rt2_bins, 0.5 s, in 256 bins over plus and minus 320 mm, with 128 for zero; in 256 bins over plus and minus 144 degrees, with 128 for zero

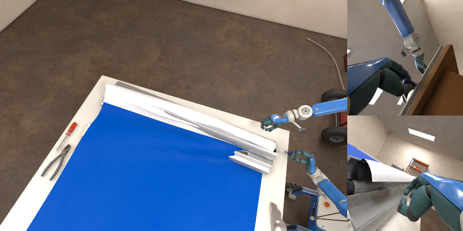R 826 -47 67, 39 44 -81, 79 28 54, 2, tips 18 34 106, 18 60 108, 7 43 74. L 630 2 15, 100 10 0, -3 34 -94, 8, tips 16 -36 124, 24 -60 125, 7 -57 125. Base. Camera 1073 708 1161, 19 -49 -85, -91 -41 4

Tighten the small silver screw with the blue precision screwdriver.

0 128 128 128 128 128 128 249 128 128 128 128 128 128 128 128 128 128 128 128 128 128 128 255 128 128 128 128 128 128 128 128 128 128 128 128
